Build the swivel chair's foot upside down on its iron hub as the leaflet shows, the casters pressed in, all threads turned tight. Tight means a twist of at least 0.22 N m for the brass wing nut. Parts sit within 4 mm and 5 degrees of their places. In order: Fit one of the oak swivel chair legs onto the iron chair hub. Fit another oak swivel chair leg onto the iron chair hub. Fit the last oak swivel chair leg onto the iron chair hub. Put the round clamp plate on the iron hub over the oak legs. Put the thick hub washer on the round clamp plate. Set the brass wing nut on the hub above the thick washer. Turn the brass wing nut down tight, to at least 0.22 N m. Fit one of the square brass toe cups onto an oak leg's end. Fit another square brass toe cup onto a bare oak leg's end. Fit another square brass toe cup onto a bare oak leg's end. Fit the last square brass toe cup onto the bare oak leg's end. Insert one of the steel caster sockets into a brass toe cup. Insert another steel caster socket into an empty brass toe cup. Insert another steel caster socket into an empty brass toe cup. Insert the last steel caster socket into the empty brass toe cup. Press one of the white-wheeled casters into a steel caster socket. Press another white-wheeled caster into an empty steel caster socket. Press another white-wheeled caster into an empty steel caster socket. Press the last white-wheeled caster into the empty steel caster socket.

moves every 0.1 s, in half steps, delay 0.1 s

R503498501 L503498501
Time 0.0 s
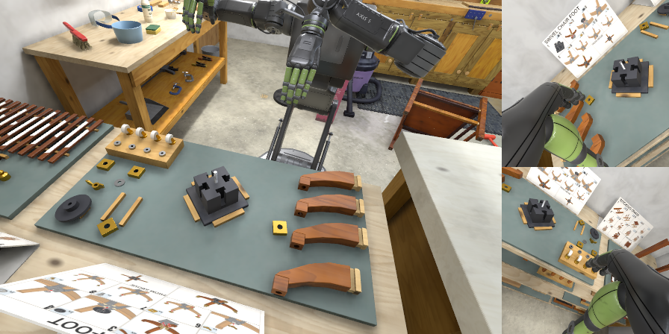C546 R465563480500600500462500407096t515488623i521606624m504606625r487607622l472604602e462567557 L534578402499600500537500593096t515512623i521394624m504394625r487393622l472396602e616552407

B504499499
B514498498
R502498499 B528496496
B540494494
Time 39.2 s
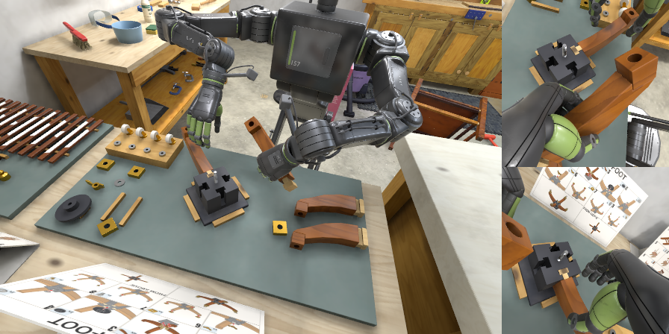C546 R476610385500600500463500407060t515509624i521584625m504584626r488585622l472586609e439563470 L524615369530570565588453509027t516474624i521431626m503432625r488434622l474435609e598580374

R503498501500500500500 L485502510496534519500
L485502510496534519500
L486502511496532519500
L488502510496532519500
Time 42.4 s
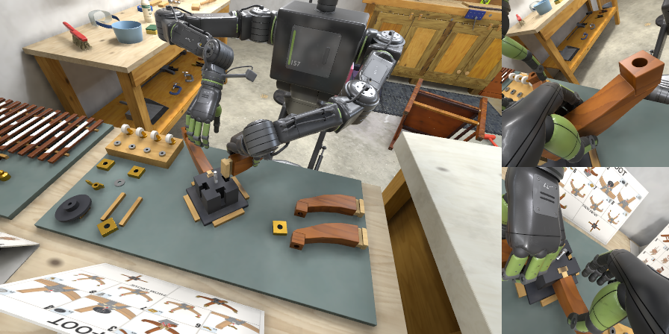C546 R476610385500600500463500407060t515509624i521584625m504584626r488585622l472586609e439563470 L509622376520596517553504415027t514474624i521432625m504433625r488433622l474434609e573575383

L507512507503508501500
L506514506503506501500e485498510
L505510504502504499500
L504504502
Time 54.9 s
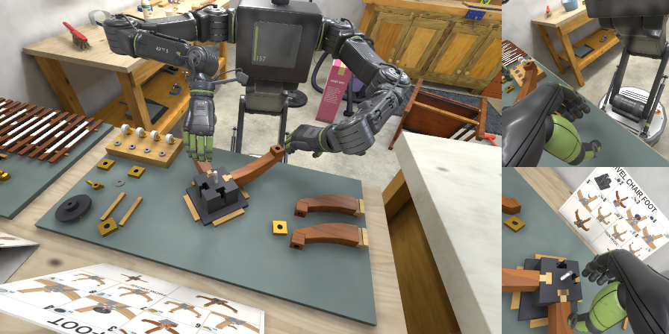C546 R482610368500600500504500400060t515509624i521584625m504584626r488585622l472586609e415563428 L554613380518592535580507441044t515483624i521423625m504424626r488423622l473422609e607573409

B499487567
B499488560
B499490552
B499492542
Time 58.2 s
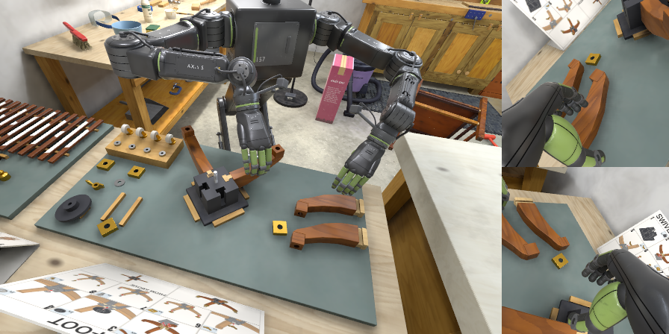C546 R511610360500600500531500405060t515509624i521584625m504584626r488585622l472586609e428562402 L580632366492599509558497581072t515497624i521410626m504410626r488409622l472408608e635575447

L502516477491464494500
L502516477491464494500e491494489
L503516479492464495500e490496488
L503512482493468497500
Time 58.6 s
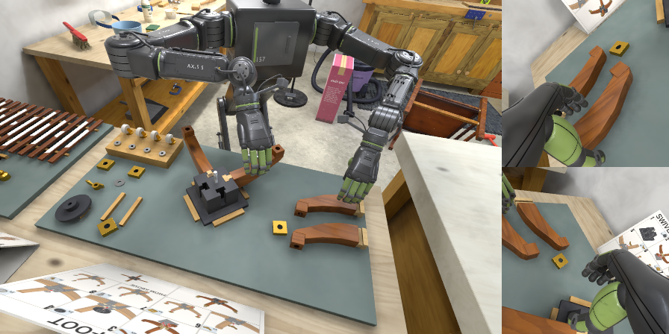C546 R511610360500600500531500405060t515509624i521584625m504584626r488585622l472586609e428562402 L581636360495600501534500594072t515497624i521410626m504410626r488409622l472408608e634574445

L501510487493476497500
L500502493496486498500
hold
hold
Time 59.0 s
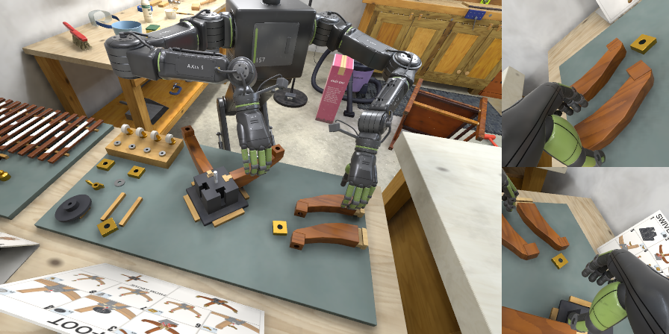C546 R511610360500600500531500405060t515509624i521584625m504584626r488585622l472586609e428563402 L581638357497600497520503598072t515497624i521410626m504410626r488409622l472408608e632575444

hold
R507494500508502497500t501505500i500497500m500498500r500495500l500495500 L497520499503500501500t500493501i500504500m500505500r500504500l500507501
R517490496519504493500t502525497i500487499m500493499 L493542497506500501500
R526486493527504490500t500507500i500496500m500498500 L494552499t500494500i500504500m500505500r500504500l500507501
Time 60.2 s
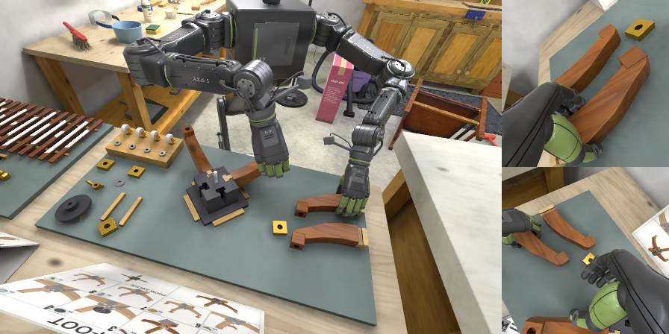C546 R525604358521583551527545415049t515515624i521579625m504579625r488580622l472581609e445564394 L580649356496600500520501598050t515487625i521422626m504422626r487422622l473423609e629581442

R531486492535508487500 Lt504454484i500523494m501513496r501506499l500502500
R529486493535508487500 Lt507441471i499532490m501517494r501509498l500503500
R530488495535506487500 L499492503t506443472r501510498l500504500
R530490495533506488500 L499468503t505442471i499534489m500520494
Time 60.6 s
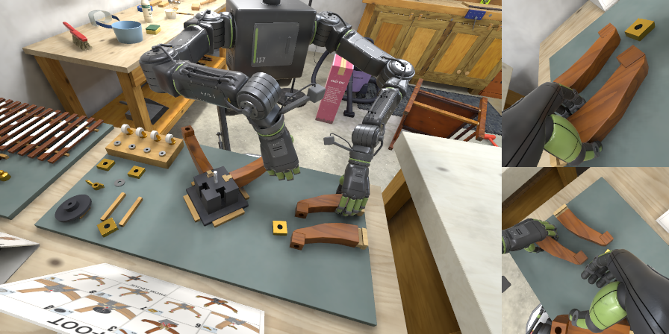C546 R532601357532564570528564428050t515515624i521579625m504579625r488580622l472581609e455567391 L580649357496600500520501598045t517483624i520422625m504423625r488424622l473425609e629581442

R532488494533508488500 L498440504497500499500i501535489l500504500e510464501
R530488495535508487500 L488414515491500494500
R528490496533506488500 L478402528485502488500t502442470l501503500
R524490497527504490500 L466404543478504483500
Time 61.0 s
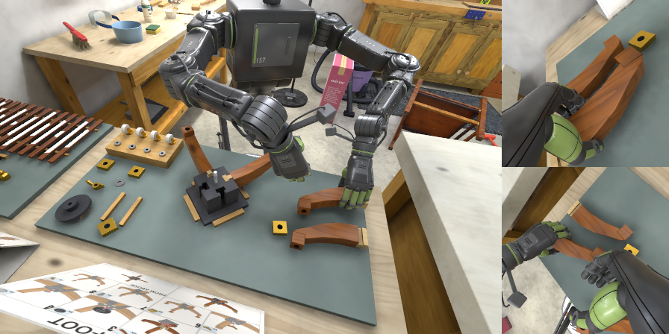C546 R539598355540541582531578445050t515515624i521579625m504579625r488580622l472581609e467569390 L578636358500600496520504598045t519484625i522423625m504424625r488425622l473426609e633572444

R518492498522504493500 L461412551474504478500
R508494502 L458416553472502478500
R504498507503502498500 L457416551471502476500
R509504525 L455418552471504476500e490468488
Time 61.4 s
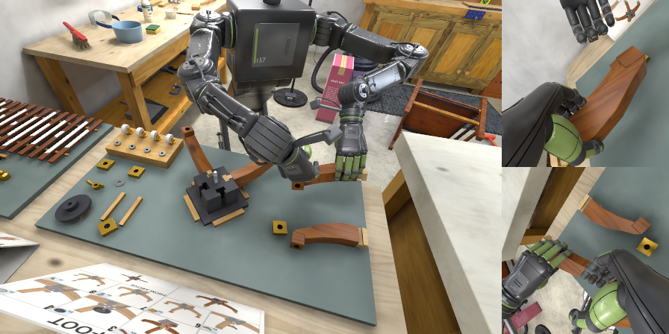C546 R543596355544529585533583455050t515515624i521579625m504579625r488580622l472581609e473570390 L571617368515596476524520595045t519484625i523423625m504424625r488425622l473426609e634567445

R518512543 L457420551473504477500e481462481
R522514553e468514502 L466434543477504479500e480468484
R521512548 L474452533483502485500e479478482
R514506529 L486472519490500492500t501441470m501518495e488490489
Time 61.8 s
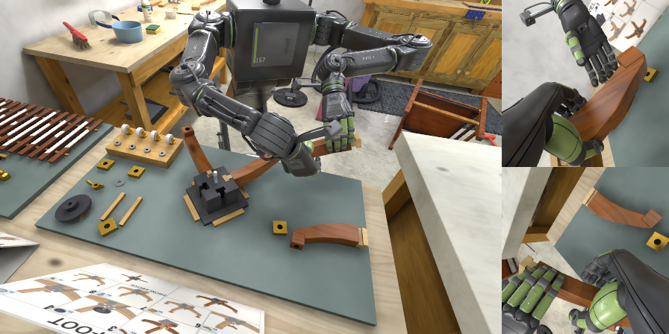C546 R547599363544529585533583455050t515515624i521579625m504579625r488580622l472581609e465573390 L564602377529586457531534589045t519484625i523423625m504425625r488425622l473426609e631560441

R505502511 Le498496497
hold
hold
hold
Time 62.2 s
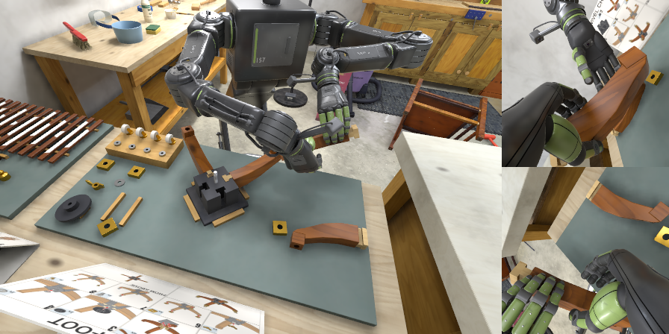C546 R548600365544528585533583455050t515515624i521579625m504579625r488580622l472581609e465573390 L563600378531584455532535588046t517484625i523423625m505424625r488425622l474426609e630559441

hold
R498498504
R498498504
hold
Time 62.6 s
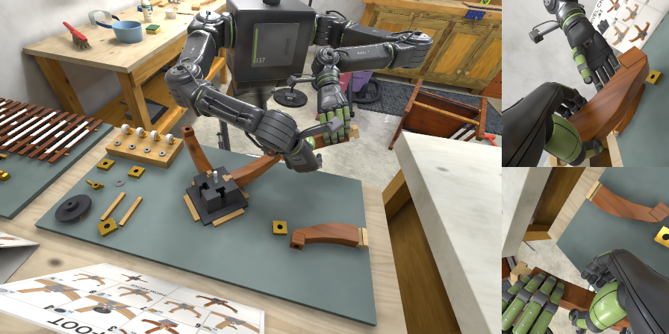C546 R548600365544529585533583455050t515515624i521579625m504579625r488580622l472581609e464574390 L563600378531584455532535588046t517484625i523423625m505424625r488425622l474426609e630559441

Lt501441470i497533489r500509498l501503500
hold
hold
R510500515498496501500
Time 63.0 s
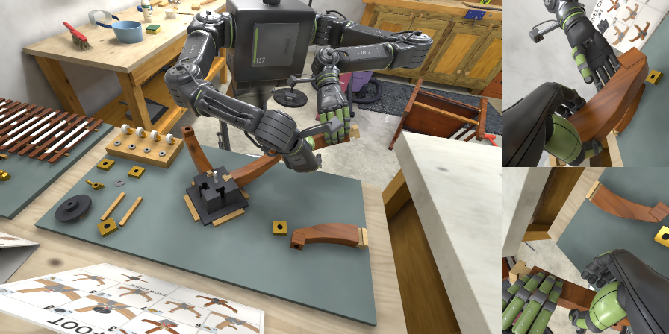C546 R548600365544528585533583455050t515515624i521579625m504579625r488580622l472581609e464574390 L563600378531584455531535588045t516484625i520423625m505424625r488424622l474425609e630559441

R521504529496492500500
R524506537 Ll501502500
R518508536498498501500t500505500i500495500m500495500r500495500l500496500
R514508534
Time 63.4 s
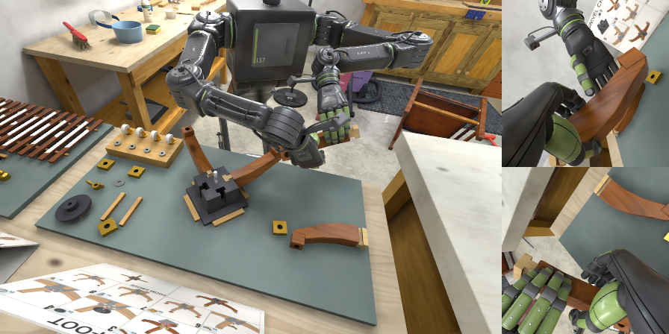C546 R552602372541531586535582454048t515515624i521578625m504578625r488579622l472581609e465575391 L563600378531584455532535588045t516484625i520423625m505424626r488424622l474425609e630559441

R512508530t500505500r500494499l500496500
R506504520t500504500i500496500m500496500r500494499l500496500
R501500509t500504500i500496500m500496500r500494500l500496500
Rt500504500i500496500m500496500r500501500l500496500
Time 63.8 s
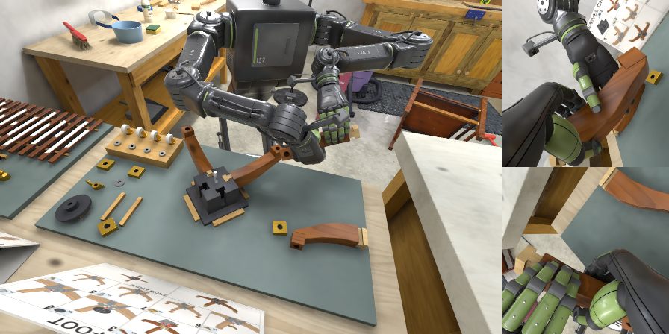C546 R554603376541531586535582454036t515521625i521573625m504572625r488572622l472575609e464576391 L562600378531584455532535588045t515484625i520423625m505424626r488424622l474424609e630559441

Rt500504500i500496500m500501500r500502500l500495500
Rt500505500i500501500l500495500
Rt500505500l500495500
Rt500501500i500499500m500499500l500499500
Rt502522493i500487498m500493499r500497500l500498500
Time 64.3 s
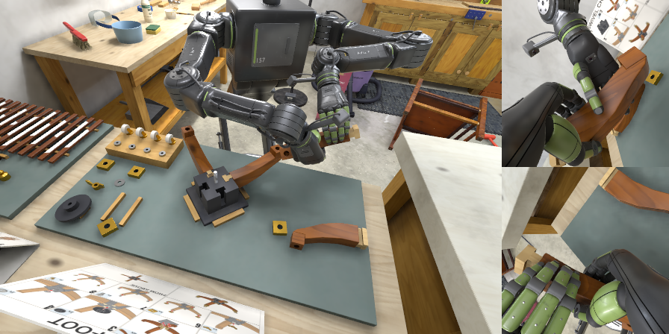C546 R554603376541531586535582454033t515525625i521573625m504573625r488574622l472570609e464576391 L563600378531584455532535588045t515484625i520423625m505424626r488424622l474424609e630559441

Rt505542479i499475492m500487496r500494499l501497499 Lt501452481i500526493m500514496r501507498l500502500
Rt508554466i499468487m500483494r500492498l501495499 Lt499482497i500509499m500505499r500502500l500501500
Rt508552467r501492498 L499498503t500501500i500499500m500499500r500499500l500499500
R498498501500500500500t508552467i500467487m501483494 Lt500503500i500497500m500497500r500497500l500497500
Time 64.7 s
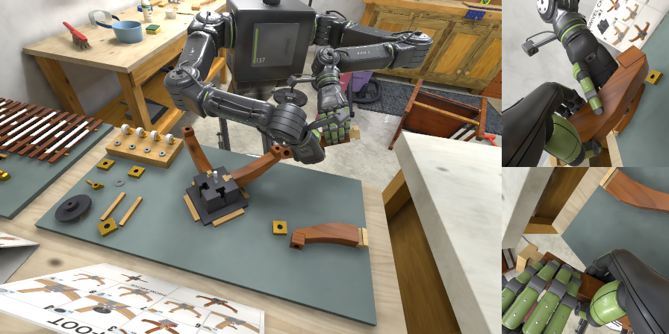C546 R554603376541531586535582454027t516529624i519571625m503571625r487570621l472569609e464576391 L563600378531584456531535588048t516486625i520422626m504423626r488423622l473424609e630560441

Rt507552466i501466486l501496500 Lt500504499i500495500m500495500r500495500l501497500
Rt505551467m501483494r500494499l500497500 Lt500514498i500486499m500486499r500487500l500486499
Lt500509499m500490499r500491500l500492500
Lt499503500i501495500m500497500r500496499l499494500
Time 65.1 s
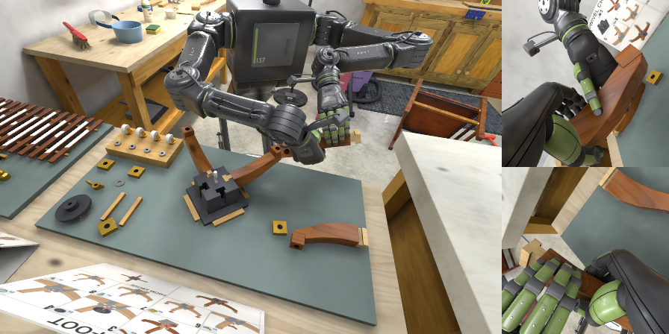C546 R554603376541530586535582455027t519530624i521572626m503570625r488569621l472567609e464576391 L563600378531584455531535588071t516496624i520410625m504411625r488412622l473412609e630559441

Li501505500m500503500
Lt500496500
Rt503551467i499464485r501493498l501498500 Lt500497500
hold
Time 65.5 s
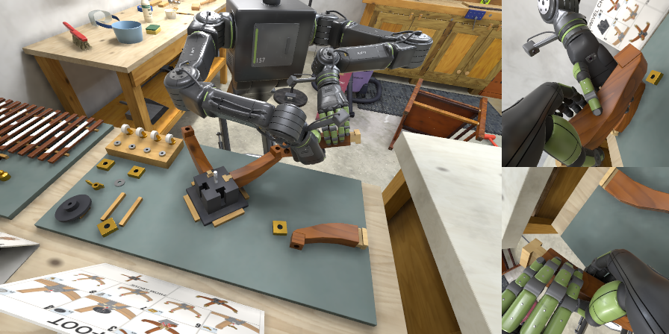C546 R554603376541530586535582455027t519530624i520572625m503570625r488569621l472567609e464576391 L563600378531584455531535588064t515493624i521414625m504414625r488413621l473412610e630559441

L498494504t500503500i500496500m500496500r500496500l500496499
Rt502551467m502483493l500499500 L491476513
R496496500497500499500 L486454523r500497500
R475496494489498502500 L501430528
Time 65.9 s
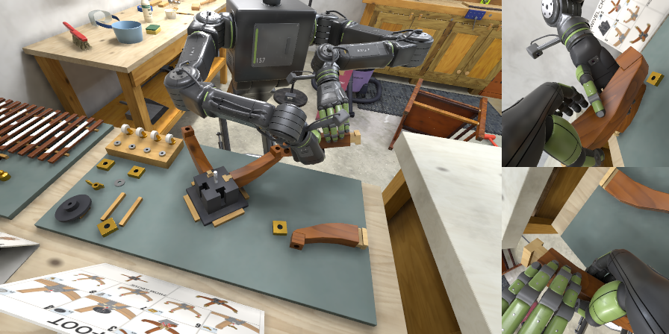C546 R554603376541531586535582454026t519530624i519572625m504570625r488568621l472566609e463576391 L561595380531584455531535588070t515495624i521411625m504410625r488410621l473410609e630557441

R448494486481494503500 L520418528e521452529
R421494477474492504500t501551467r500494499l501500500 L535428518e530458540
R405494473468490506500 L535452506t500495500i500505500m500505500r500505500l499504500
R398494470464490506500 L519492485504498502500
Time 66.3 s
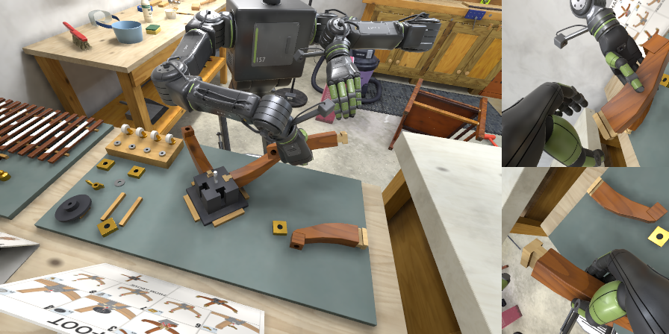C546 R538603371535547581535574442027t518530624i519572625m504571625r487569622l472567610e452573392 L567581384531584455532535588069t515495624i521411625m504411625r488411621l473411609e635549448

R397492468463490505500t501551468r501493498l501497499 L501526464509494506500m500505500r500505500
R397494468465490505500e428476525 L487554446511492510500t501488500i500506500
R397494468465490505500 L483566435512490511500t500499500i500501500
R398492470464490506500 L482572431514488510500
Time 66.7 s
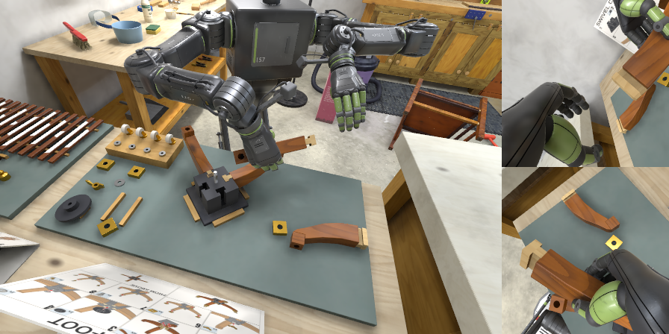C546 R516603363527569568537557427027t517529624i519572625m504570625r488569621l473567609e436568398 L566591373527589464524530592054t516486624i521418625m504416625r488415621l473417611e631555442

R399492472464490506500 L485570431514488510500
R400492473464490506500 L485570431513488513500e456538461
R400494473465490505500 L485572431513488513500e457536466
R402494472465488505500 L485572429512488511500
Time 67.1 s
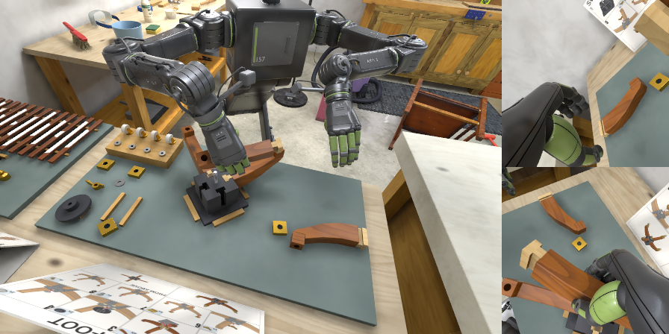C546 R493603356519585548541538417027t517529624i519572625m504570625r488569621l473567609e422567406 L562607358522595477513521597059t515490624i521416625m504416625r488415621l473417611e621563433

R399494472464488506500 L485574429512488511500
R399490472464490506500t500551468l500497500 L485568429511490514500
R400494473465492505500e449492554 L486572430513490513500
R403496474465490505500 L486572433512488511500
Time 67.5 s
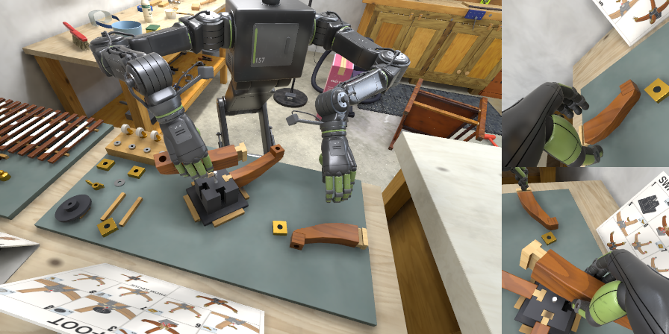C546 R470603349511596526546518413027t517529624i519571625m504570625r488569621l472567609e410567417 L558623343515598489504511599059t515490624i521416625m504416625r488415621l473417611e609572426

R406502475465490505500 L486568433512488511500
R421534479472492504500 L490556443509490511500
R446560487481494503500 L492540458505494508500
R473568496489498502500 L497520481502496503500
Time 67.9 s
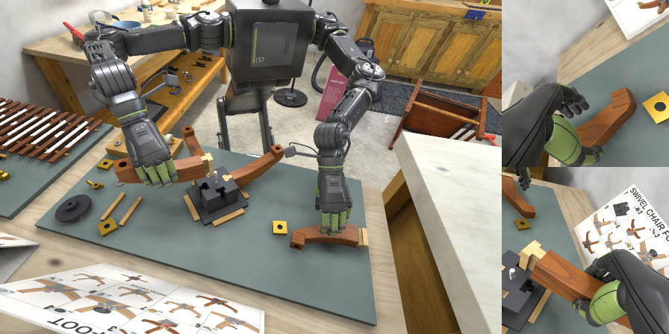C546 R453610343507600506551502414027t516529624i519571625m504570625r488569621l472567609e403568427 L555636331508600498496502600059t515490624i521416625m504416625r488415621l473417611e592579422

R494556502 L500504496
R505532504
L502496503
Rt500551468l501498500
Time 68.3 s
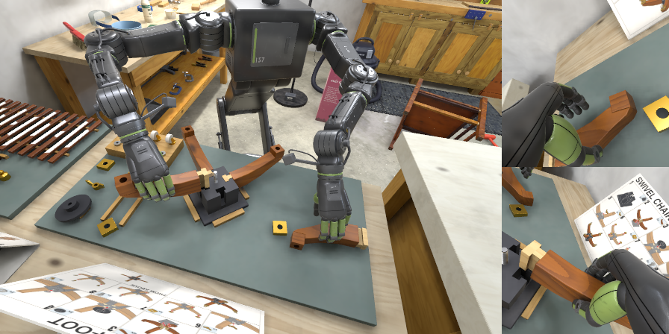C546 R452619343506600504551501414027t516529624i519571625m504570625r488569621l472567609e402569428 L555637330508600498495502600059t515490624i521416625m504416625r488415621l473417611e590579422

hold
hold
Rl500495499
hold
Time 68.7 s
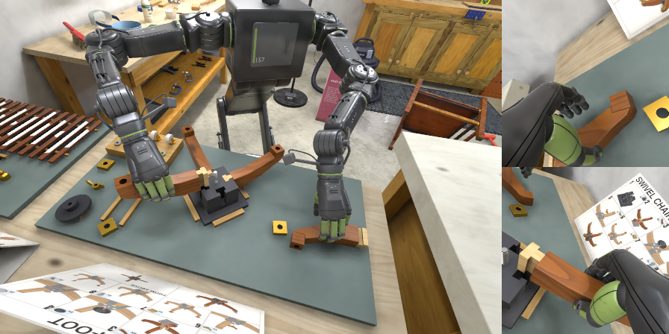C546 R452619343507600505551501414027t514529624i519571625m504570625r488570621l472569610e402569428 L555637330508600498495502600059t515490624i521416625m504416625r488415621l473417611e590579422

R504494502 L502496503
hold
hold
hold
R500506504501496502500
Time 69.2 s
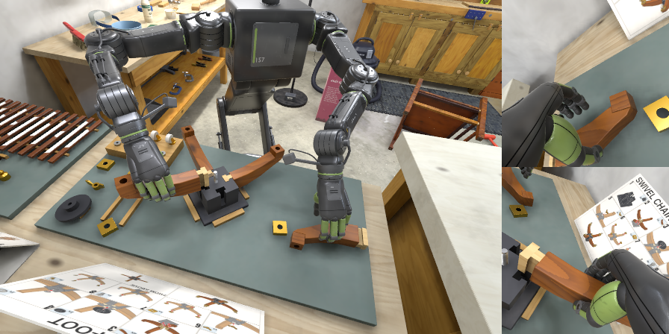C546 R452619343507600504551501414027t514529624i519571625m504570625r488570621l471568609e402569428 L555637330508600498495502600059t515490624i521416625m504416625r488415621l473417611e590579422

R500516507501492502500
R500514507 L502498503
R500506504
R500502504
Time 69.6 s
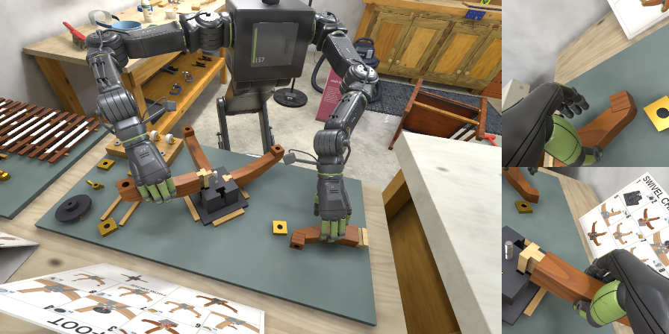C546 R452622343506600505554501416027t514529624i519571625m504570625r488570621l471568609e402570428 L555637330508600498495502600059t515490624i521416625m504416625r488415621l473417611e590579422

R502504503
R501508502
R501512502
hold
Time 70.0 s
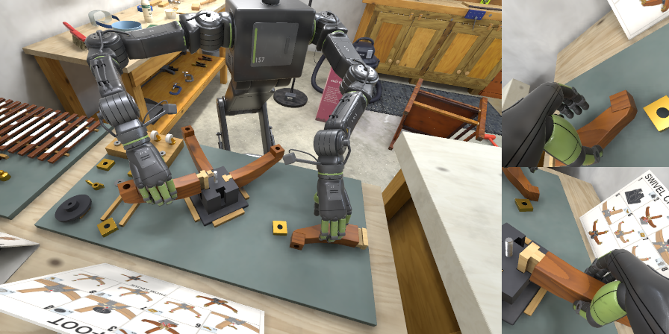C546 R452624343506600505554502416027t514528624i519571625m504570625r488570621l471568609e403571428 L555637330508600498495502600059t515490624i521416625m504416625r488415621l473417611e590579422

hold
R499496503l501496499
hold
R499498503499500503500 L501500502
R501502502497500507500 L501512502
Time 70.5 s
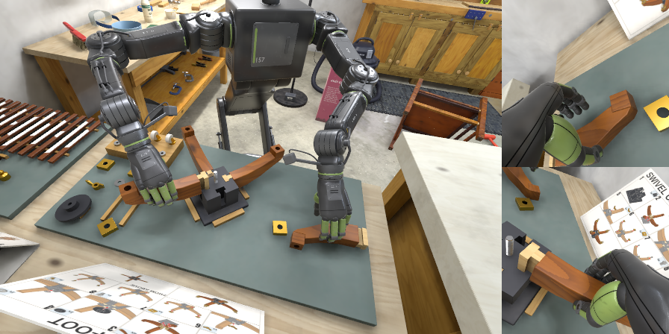C546 R452625344506600505554501416027t514529624i519571625m504570625r488570621l472568609e403571428 L555637330508600498495502600059t515490624i521416625m504416625r488415621l473417611e590579422

R504510502494500509500 L499526503501500502500t500494500i500506500m500505500r500505500l499497498
R502522503 L499534503l499497498
R500534504498500504500 L499536503m500505500r500505500l499497498
R501540502 L499534503t500496500i500505500m500505500r500505500l499497498
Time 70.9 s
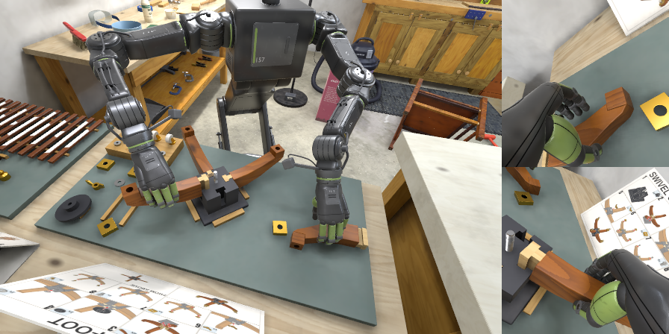C546 R452629344502600503554502416027t514529624i519571625m504570625r488570622l472568609e403572428 L555643330508600499495502600050t515485624i521421625m504420625r488420621l473417611e587583422

R501536502 L501526502t500496500i500505500m500505500r500505500l499497498
R501526502 L502514503m500505500r500505500l499497498
R501516502 L502502503t500497500i500504500m500505500r500505500l499492498
R499508503 Lt500497500i500499500m500505500r500505500
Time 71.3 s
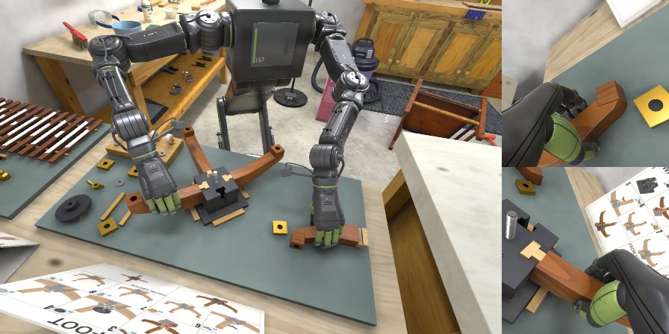C546 R452637343501600503554502416027t514528624i519571625m504570625r488570622l472568609e403574427 L555648330508600499495502600040t515481624i521426625m504426625r488425621l473417611e586585422

Rt501541480i501473490m500487495r500494498l501497500 Lt500497500m500505500r500505500
Rt499515496i501491498m500495499r500498500l500499500 Lt500502500m500502500r500499500
Rt500499500i499501500m500501500r500501500l500501500 Lt501479495i499512498m500505498r500503499
Rt499497500i499503500m500503500r500504500l500504500 Lt504457484i499524494m500511496r500506499l500502501
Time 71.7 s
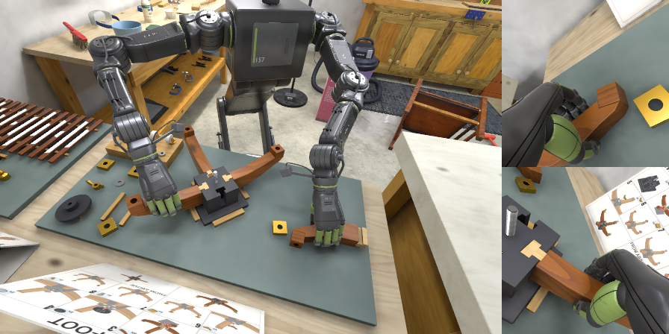C546 R452637343501600502554502416029t515527624i520571625m504571625r488570622l472568609e403574427 L555648330508600499495502600039t515481624i521425625m504430626r488428622l472410609e586585422

Rt499496499i499505500m500505500r500505500l500505500 Lt507445470i499531489m500516493r500508498l501503501
Rt500488499i500509500m500510500r500509500l500510500 Lt507447471m500517493r501509498
R504496502t500490500i501508500m500508500r500504500l500507500 Lt507447470i500532488m501520493
Rt500495501i501502500m500501500 Lt506448470
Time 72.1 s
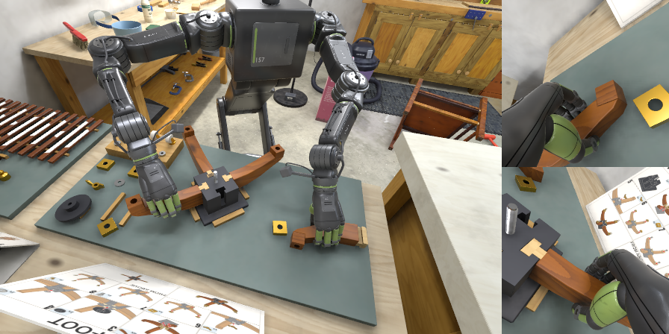C546 R452638343500600503554502416045t515519624i519579625m504579625r488577622l472577609e403574427 L555648330508600499495502600032t517476624i520429625m503429625r488428622l473412610e586585422

R504492502i501496500m500496500l501501500
R501470502r500499500 Lt505446469
R503444501
R514422503503502501500
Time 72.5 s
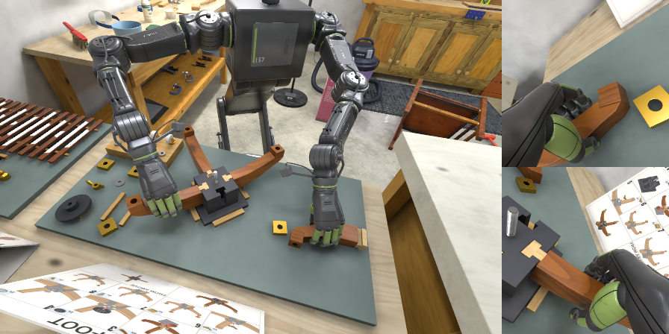C546 R452634343501600502554502416045t515517625i521577625m504577625r488577622l473579609e403572428 L555648330508600499495502600032t516477624i530431625m505430626r489428622l473413610e585585422

R528412506507502500500t500498500i500503500m500503500r500503500l500503500e506480487 L502494503
R556428510515506502500e522484464 L502472503e508480497
R584452513523508502500 L500444507498502501500t508445467i490530487m499518492
R600466515527510502500 L492424521492508495500
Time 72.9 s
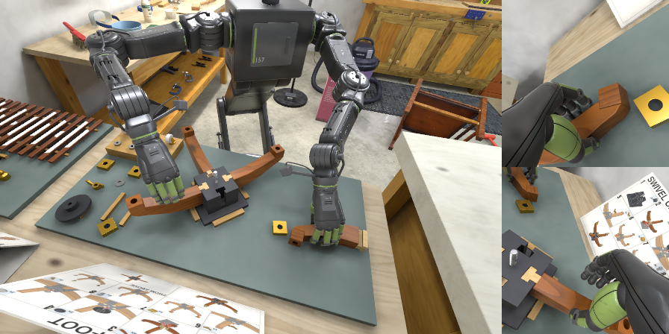C546 R461618345501599511551509415049t514515625i521579625m504579625r488580622l473582609e407569421 L555645330508600499495502600032t515477624i530431625m505430626r489427622l473413610e589582422

R601468514529512501500 L482418542485512488500
R601468517529512501500 L477426560479516482500
R598468516526510500500 L473442569477520482500t503448469i505533488m502518492r500505499
R598468516526510500500 L472452572477520482500e542472511
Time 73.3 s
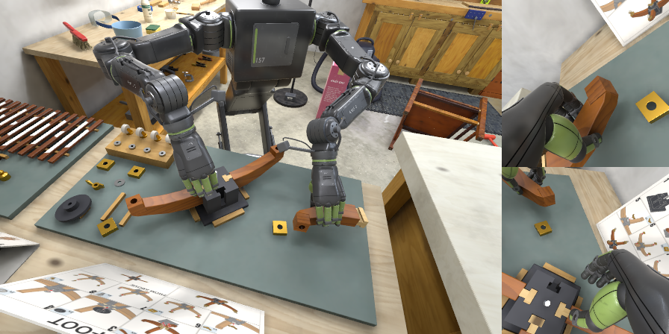C546 R482612348502595531544527414050t514515625i521579625m504579625r488580622l473582609e421569407 L551630339516598486506514599030t522474623i515428624m503431625r488434620l473413610e603575424

R598468516529510501500 L471456570475520480500t499449470i504534487
R600468515529510501500e585480448 L471456570475522480500
R600470515526512500500 L473456569477522479500
R598470516526512500500 L475454568477520479500t498449470r500507498
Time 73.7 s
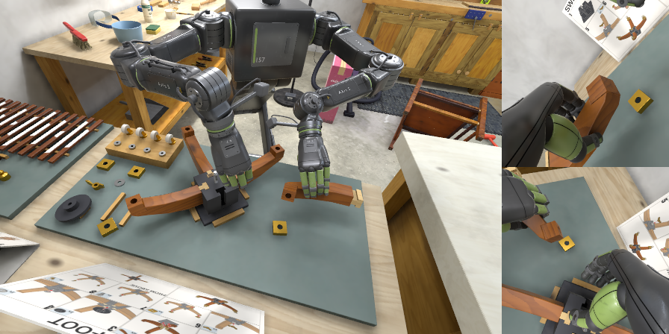C546 R504605351505586550537545419050t514515625i521579625m504579625r488580622l473582609e438565396 L546620353525590465524530593030t522475623i518428625m504431625r488433621l473413610e609570427

R598470516528510499500 L473456569475520480500e503478501
R597470514529510501500 L473458569475520480500e503478501
R598470516527510502500 L475458568477520482500t497449470e499476498
R598470516526510500500 L479462556480516484500
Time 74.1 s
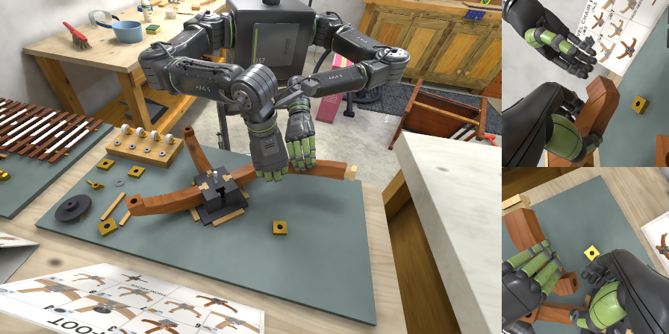C546 R525598355510574566531561427050t514515625i521579625m504579625r488580622l473582609e460562390 L540611366531578445542541581031t521475623i518428625m504431625r487433621l473413610e610565427

R593474516526510500500 L486474542487512487500
R580474513522510500500 L491482523492506491500
R562484512514508500500t507502500 Lt496448470
R530490507507504500500
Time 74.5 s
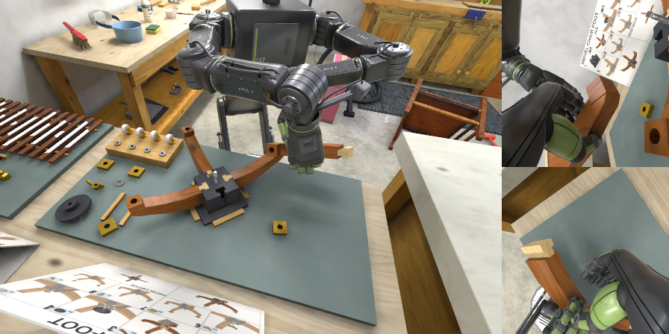C546 R544593358515561578526573437051t514514625i521579625m504579625r488580622l473582609e480560390 L538606373532570436551544574031t520475624i518428625m504431625r487432621l473413610e610563426

Rt501500500 L498496501500500500500
hold
hold
R499498503
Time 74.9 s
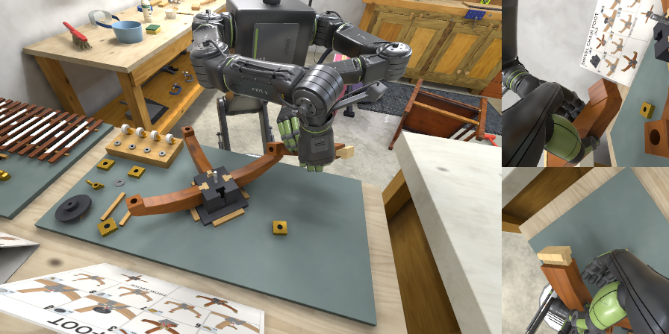C546 R546592358516560579525575438050t515514625i521579625m504579625r488580622l473582609e481560391 L537606373532570436551544574031t515476624i518429625m504430625r487430622l473413610e610563427

hold
L501498502
hold
L501498502
Lt501448470
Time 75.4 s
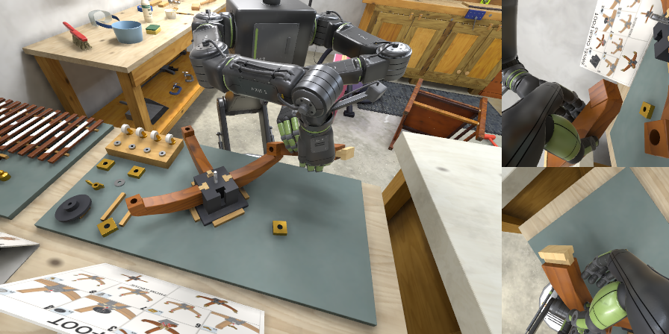C546 R546592358516560579525575438050t515514625i521579625m504579625r488580622l473582609e481560391 L537606373532570436551544574031t514476624i518429625m504430625r487429622l473413610e610564427

hold
hold
R498502501504508502500
R497508499508516502500i501500500 Lt504447470i501531487r501510497
